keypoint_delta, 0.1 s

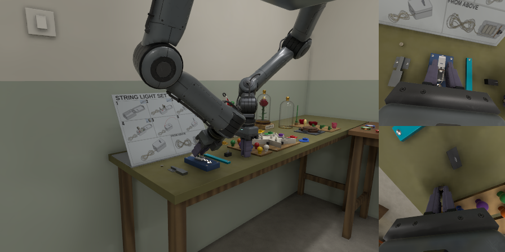R 240 308 968, 1 100 0, -41 0 91, 11. L 35 272 879, -44 71 54, 77 0 63, 23. Base. Camera 321, 0 19 98, 100 0 0

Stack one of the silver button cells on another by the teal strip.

R500500500498500504502500496 L500495500503501503496501497 B500500500
